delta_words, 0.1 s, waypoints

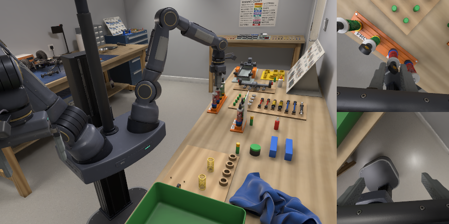R -344 334 427, 1 100 0, -92 1 -40, 110. L 247 451 1187, 0 100 0, 14 0 -99, 27. Base. Camera 589, -3 45 89, 100 7 0

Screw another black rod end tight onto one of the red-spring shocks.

R near 1 tipaway 0 L up 1 near 1 ccw 37 B500500500
